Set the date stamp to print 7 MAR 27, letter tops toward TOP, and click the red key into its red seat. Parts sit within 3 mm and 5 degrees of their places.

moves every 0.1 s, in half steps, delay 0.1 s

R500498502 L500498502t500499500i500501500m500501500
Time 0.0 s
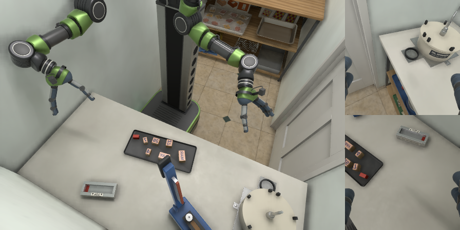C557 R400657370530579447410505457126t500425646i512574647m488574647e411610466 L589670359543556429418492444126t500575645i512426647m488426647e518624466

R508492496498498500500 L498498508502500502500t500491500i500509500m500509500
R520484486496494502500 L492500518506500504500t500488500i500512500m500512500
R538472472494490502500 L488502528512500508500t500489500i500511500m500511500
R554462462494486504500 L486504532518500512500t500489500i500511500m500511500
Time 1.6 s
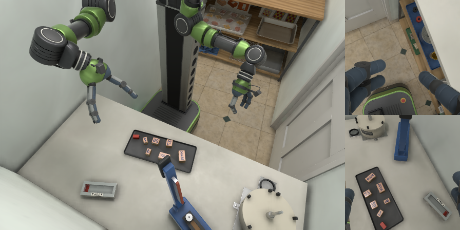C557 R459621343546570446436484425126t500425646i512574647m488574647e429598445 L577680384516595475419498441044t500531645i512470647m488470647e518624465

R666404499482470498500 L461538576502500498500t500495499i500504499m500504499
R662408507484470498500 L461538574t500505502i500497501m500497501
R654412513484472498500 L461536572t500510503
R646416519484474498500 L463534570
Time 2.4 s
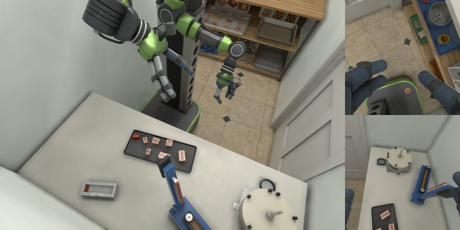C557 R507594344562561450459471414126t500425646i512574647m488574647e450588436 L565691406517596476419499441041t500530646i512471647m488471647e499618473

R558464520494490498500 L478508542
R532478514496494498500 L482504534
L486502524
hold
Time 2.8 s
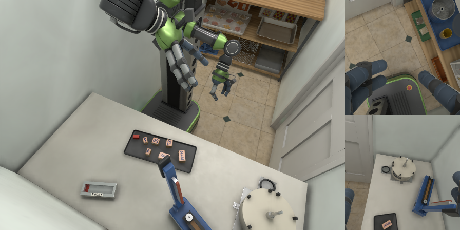C557 R516589347565559452463469412126t500425646i512574647m488574647e455585435 L562693412517596476419500441041t500530646i512471647m488471647e493615472

R500498504 L496498508
hold
hold
hold
hold
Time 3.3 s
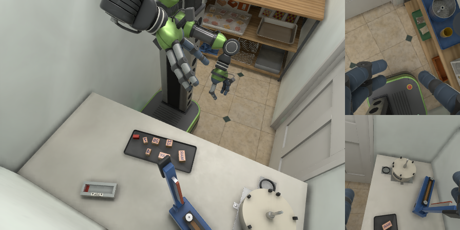C557 R517589347565558452464469412126t500425646i512574647m488574647e456585435 L562693413517596477419500441041t500530646i512471647m488471647e491615472

hold
R498496506 L500498506
hold
R498496506 L500498506
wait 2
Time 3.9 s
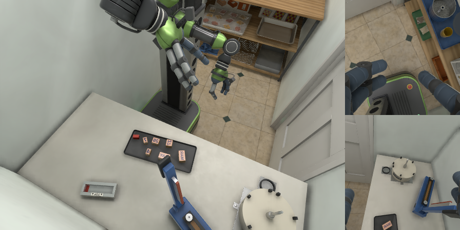C557 R517588347565558452464469412126t500425646i512574647m488574647e456585436 L562693414517596477419500441041t500530646i512471647m488471647e491615471

hold
B500502494
B501505484
B501508472
B502511462
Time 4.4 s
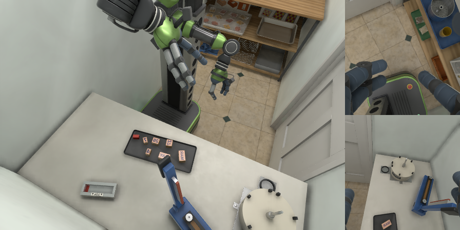C557 R514588346564558450462469413126t500425646i512574647m488574647e455585436 L560692412517596476418500443041t500530646i512471647m488471647e491615471

B502514452
B503517443
B504519435
B504521430
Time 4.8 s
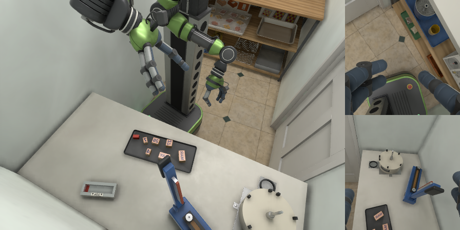C557 R497588341557558442450469419126t500425646i512574647m488574647e451585438 L552693399513596474411500455041t500530646i512471647m488471647e492615468

B504522425
B504523422
B505523421
B505523423
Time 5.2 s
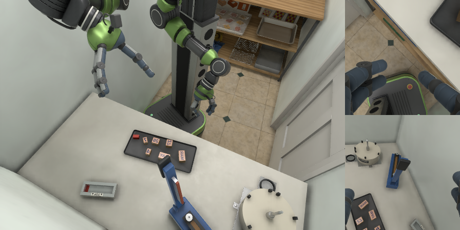C557 R468588338542558431433469432126t500425646i512574647m488574647e445585443 L535693382507596472403500476041t500530646i512471647m488471647e492615463

B505522425
B504521429
B503519435
B503517442
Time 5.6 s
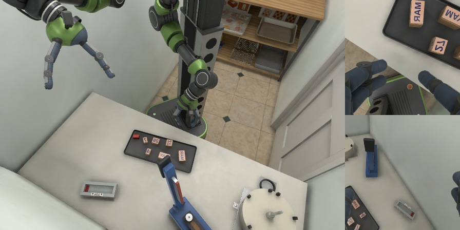C557 R439588341526558423420469449126t500425646i512574647m488574647e440585448 L514693369501596471400500498041t500530646i512471647m488471647e490615457

B503514451
B502511461
B501508471
B501506482
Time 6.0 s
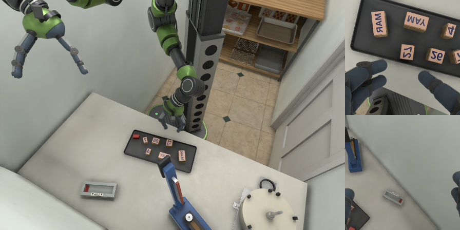C557 R420588347514558420413469462126t500425646i512574647m488574647e438585453 L499693363496596471401500514041t500530646i512471647m488471647e488615454

hold
hold
hold
hold
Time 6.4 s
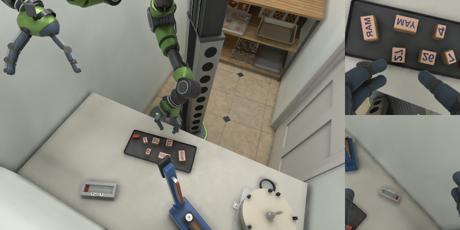C557 R417588348511558420412469465126t500425646i512574647m488574647e438585454 L496693362495596471401500517041t500530646i512471647m488471647e488615454

hold
hold
L501510493506500500500
L504524484513500498500
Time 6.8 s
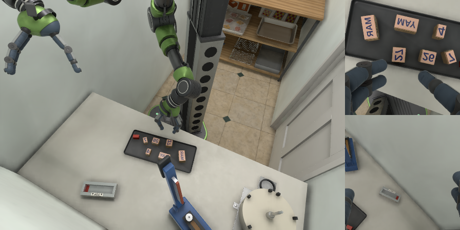C557 R417588349511558420412469465126t500425646i512574647m488574647e438585454 L496692362495596471401500517041t500530646i512471647m488471647e488615453

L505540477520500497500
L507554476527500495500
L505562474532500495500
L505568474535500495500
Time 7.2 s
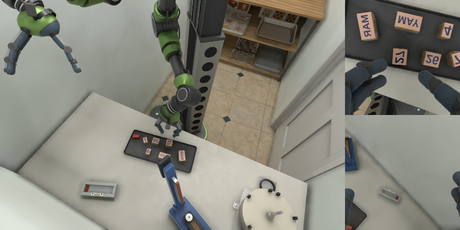C557 R417588349511558420412469465126t500425646i512574647m488574647e438585454 L496698360497598480401500517041t500530646i512471647m488471647e493618447

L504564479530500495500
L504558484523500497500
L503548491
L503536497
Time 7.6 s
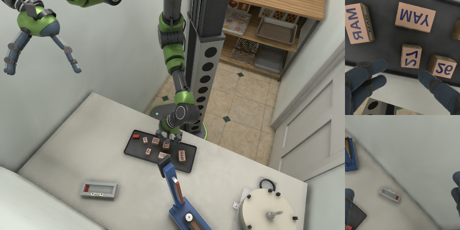C557 R417588348511558420412469465126t500425646i512574647m488574647e438585454 L497709356500600497401500517041t500530646i512471647m488471647e499623434

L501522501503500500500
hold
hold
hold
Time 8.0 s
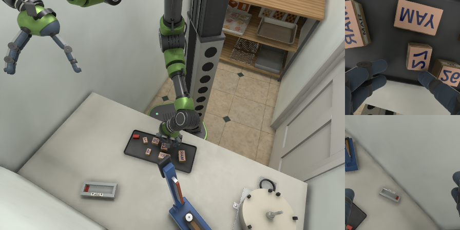C557 R417588349511558420412469465126t500425646i512574647m488574647e438585454 L497713355499600500401499517041t500529645i512471647m488471647e500624431

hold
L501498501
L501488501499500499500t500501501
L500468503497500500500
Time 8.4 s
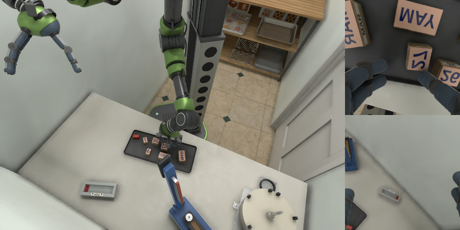C557 R417588349511558420412469465126t500425646i512574647m488574647e438585454 L497713355499600500401499517041t500529645i512471647m488471647e500624430

L497452503493500502500t500501500
L489446503476502505500
L482452502459502508500
L477462503453502508500t500499500
